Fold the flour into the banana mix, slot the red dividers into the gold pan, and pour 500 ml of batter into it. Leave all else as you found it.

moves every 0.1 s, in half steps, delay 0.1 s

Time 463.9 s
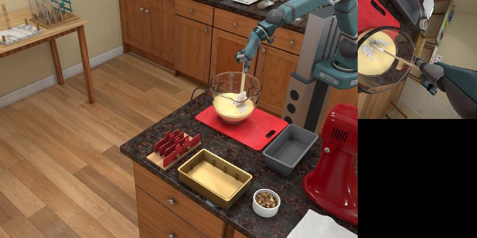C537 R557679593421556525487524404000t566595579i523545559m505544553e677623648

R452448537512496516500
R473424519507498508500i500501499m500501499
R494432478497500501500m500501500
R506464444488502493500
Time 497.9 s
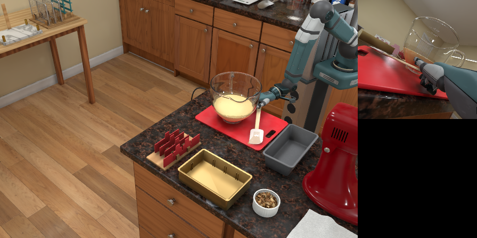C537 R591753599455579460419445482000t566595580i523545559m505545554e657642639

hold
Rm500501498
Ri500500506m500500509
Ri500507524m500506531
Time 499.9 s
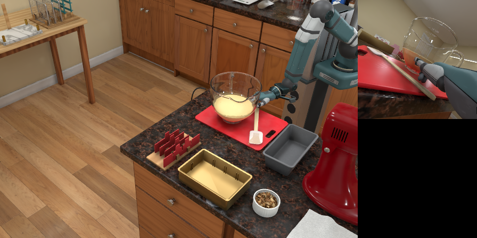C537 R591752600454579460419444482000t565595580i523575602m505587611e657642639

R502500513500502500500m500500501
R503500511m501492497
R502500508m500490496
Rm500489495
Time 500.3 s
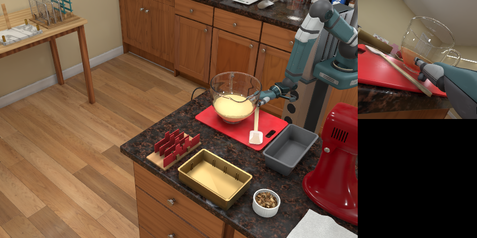C537 R592752602453579460419444483000t565595580i523576604m505590614e656642640

Rm500491496
R500502500499500497500m500493497
Rm500494498
hold
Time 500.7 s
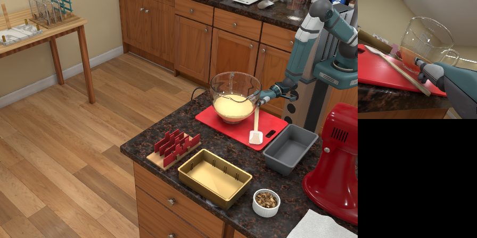C537 R592752603453579461419444484000t565595580i523576604m505580608e657641640

R500502500500500500500m500496500
Rm500497501
R501500503
R507492508m500498501
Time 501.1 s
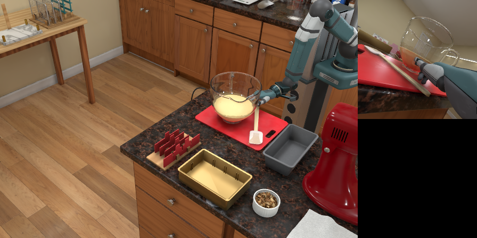C537 R592752603453579460419444484000t565595580i523576604m505578608e657641641

R514478515501502498500m500499501
R528460516502500497500m500502501
R539444508503498495500m500503501
R545432498505494491500
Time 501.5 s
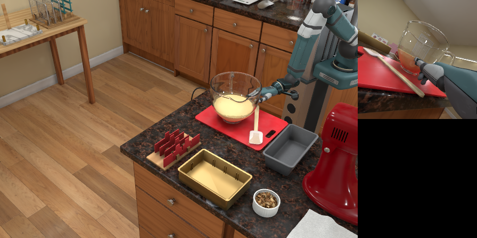C537 R595747605454580461418445484000t565595580i523576604m505577609e661636643

R546420487509492489500
R544404474512488486500m500501500
R542394462517484486500
R540394458518484485500
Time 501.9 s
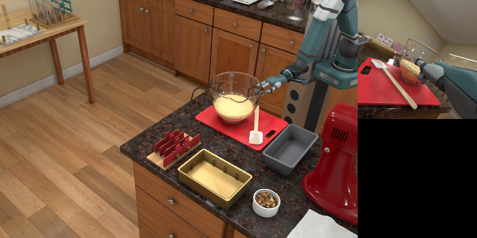C537 R604731603462585464415452476000t565595580i523576604m505579610e681621650

R535404462517484486500
R527430472512488491500
R517458482507492495500
R509482489
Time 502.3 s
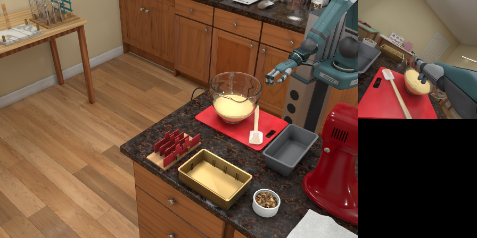C537 R612712596473592470415463462000t565595580i523576604m505580610e701613660

R503494495
R501500498
hold
hold
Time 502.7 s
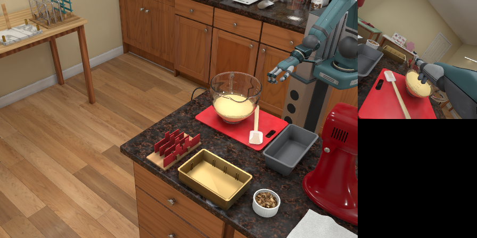C537 R613710595475592471415465460000t565595580i523576604m505580610e703613661

R500500500501500498500
R500500500t503497502i500502503
Rt512475516i500508513m500504504
Rt504444535i499519520m500512511
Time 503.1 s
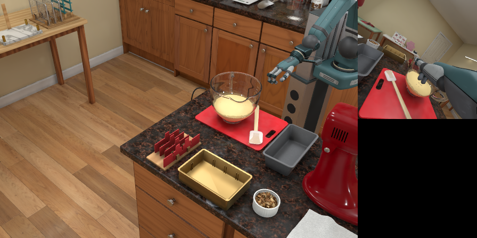C537 R613710595476593472415465460000t566594581i523577605m505580610e703613661

Rt475417542i499525516m499519513
Rt447415529i499517508m499519510
Rt450443513
Rt465469499i499502500m500508502
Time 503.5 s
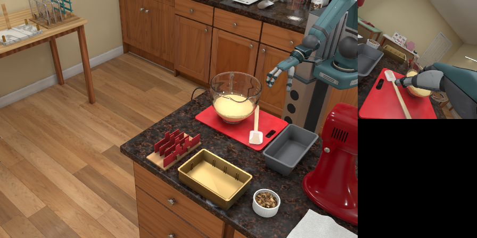C537 R613710595476593472415465460066t552519624i522602624m504598623e703613661

Rt484487497i500503499
Rt492494498
Ri500502500
hold
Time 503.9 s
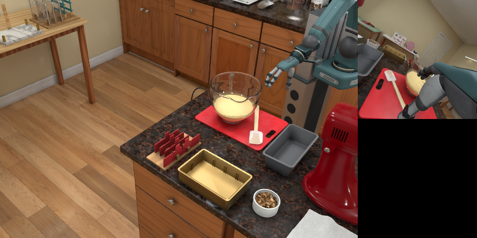C537 R613710595476593472415465460096t516488623i521605624m504606625e703613661

hold
hold
hold
hold
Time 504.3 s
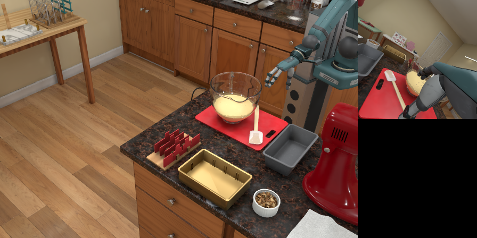C537 R613710595476593472415465460096t515488623i521606624m504606625e703613661

hold
hold
hold
hold
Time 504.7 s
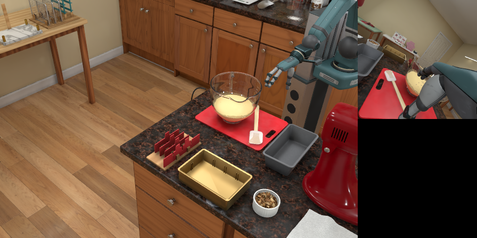C537 R613710595476593472415465460096t515488623i521606624m504606625e703613661

hold
hold
hold
hold
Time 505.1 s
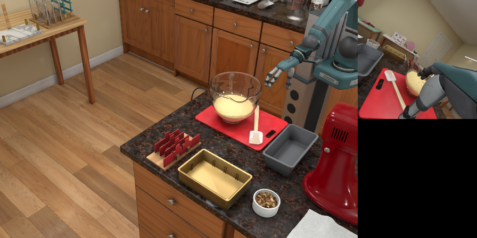C537 R613710595476593472415465460096t515488623i521606624m504606625e703613661

hold
hold
hold
hold
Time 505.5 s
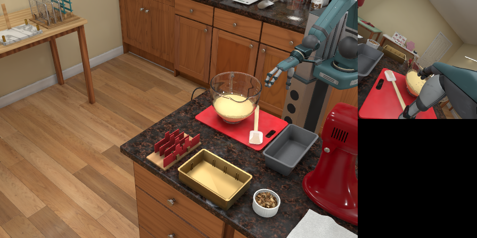C537 R613710595476593472415465460096t515488623i521606624m504606625e703613661

hold
R500484500t500514501i500487501m500490500
R500462500t500516501i500485501m500487500
R500428500t500515500i500486500m500487500
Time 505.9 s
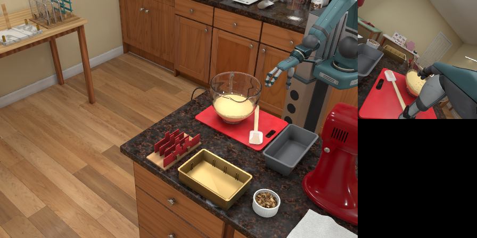C537 R613709595476593472415465460096t515490624i521603625m504604625e704613661

R500400500t500512500i500489500m500488500
R500380500t500513500i500487500m500488500
R500374500t500514500i500487500m500488500
R497376501t500512500i500488500m500488500
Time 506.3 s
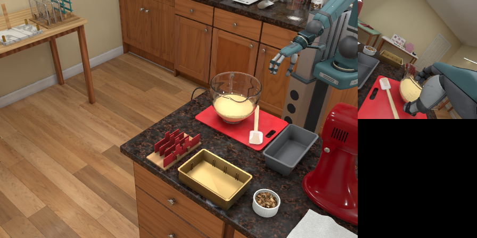C537 R613689595475593471415465460062t515509624i521585625m504587625e714612668

R489388503502500501500t500510500i500488500m500488500
R469418503508500502500t500509500i500488500m500488500
R445458504512498502500t500509500i500488500m500488500
R418506507518498505500t500509500i500495500m500489500
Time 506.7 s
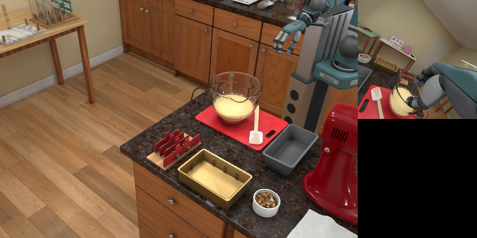C537 R610667596475593474415466459034t515522624i521569625m504573625e719612671

R402538511522496506500t500505500i500496500m500495500
R391556514524496507500t500503500i500498500m500496500
R388562515526494508500t500499500i500499500m499500500
R386564514527492506500t501506498i500495498m500497499
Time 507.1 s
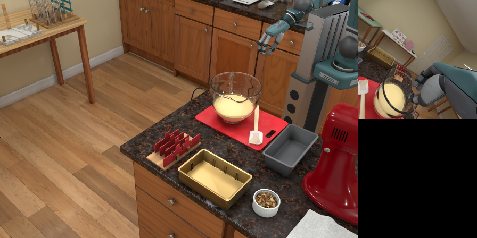C537 R591672598473595488417470453018t515530624i521562625m504563625e704612662

R386564516527492506500t500502500i500499500m500499500
R386564516525490505500t500506499i500496499m500498500
R387564517525490505500t501510497i500494498m500497499
R387564517525488505500t500498500i500501500m500501500
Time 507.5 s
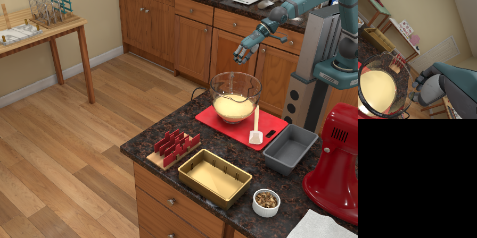C537 R567685602471596504421478442013t515533624i521560625m504561625e682619654

R386564516525488505500t500497501i500504501m500501500
R386566514524488502500
R388564515524486502500
R395560515521486503500
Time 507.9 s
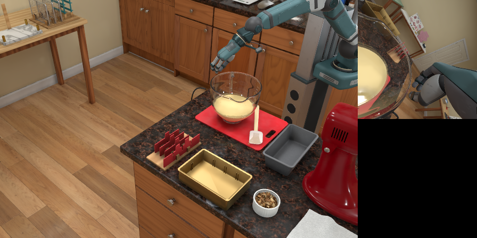C537 R544698606469593519427489433013t515533624i521561625m504561625e660634648

R406554512520488502500
R431540509514490503500
R457526508508494502500
R480510503503496502500
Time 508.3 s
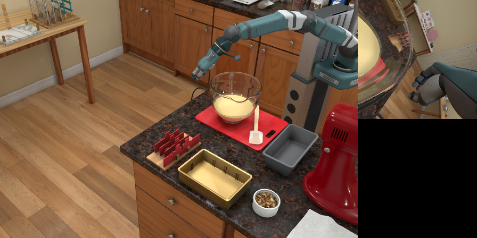C537 R525709609467590529433499426014t515533624i521561625m504561625e643657645

hold
hold
hold
hold
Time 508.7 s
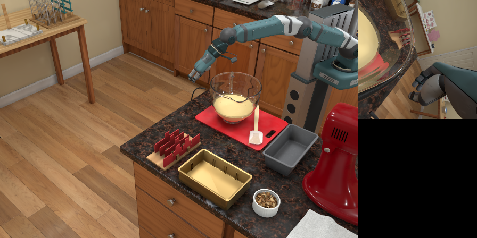C537 R522710609466589530434500425014t515533624i521561625m504561625e641662645

B498500501
B495500504
B492500507
B488500510
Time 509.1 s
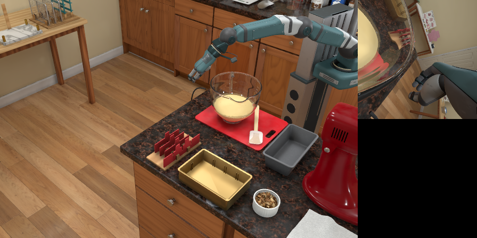C537 R522710609466589530434500424014t515533624i521561625m504561625e640662645

R500500500500500500500 B485500512
R499500502 B481500515
B478500518
B474499521
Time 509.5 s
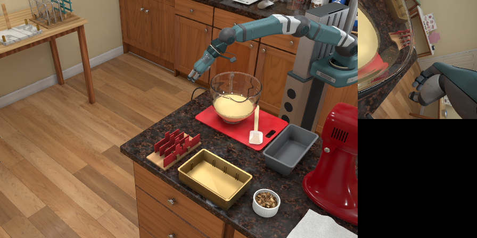C537 R521710608465589529437500422014t515533624i521561625m504561625e638662648

R500500500 B471499524
R501500498 B468499525
B465499527
B461499530
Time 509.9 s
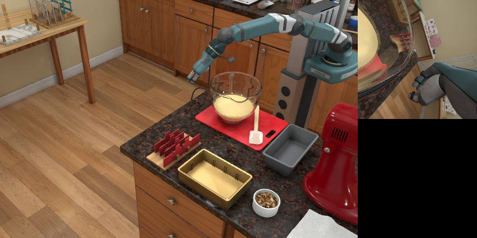C537 R519710605463589526443500418014t515533624i521561625m504561625e633662653

B458499533
B456499536
B453498539
R501500498 B450498541
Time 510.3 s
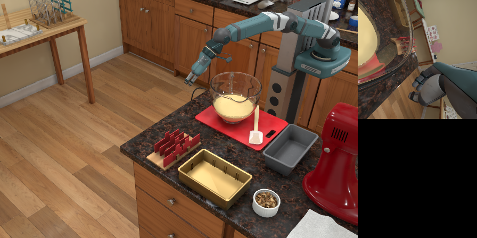C537 R517710600460589522452500412014t515533624i521561625m504561625e624662661

B447498542
B444498543
B442497546
B440497549
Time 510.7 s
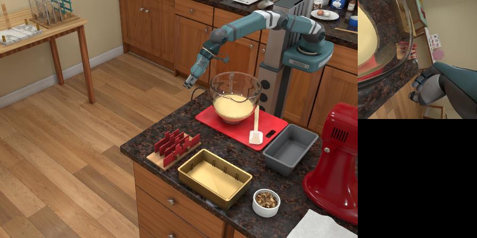C537 R515710595458589517462500408014t515533624i521561625m504561625e616662667

B438497550
R500500500 B435497550
B433497553
B431496555
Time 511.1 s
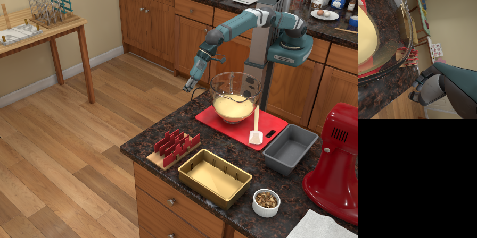C537 R513710589456589511476500403014t515533624i521561625m504561625e602662675

B430496556
B429496556
R500500500 B427496557
B425496559
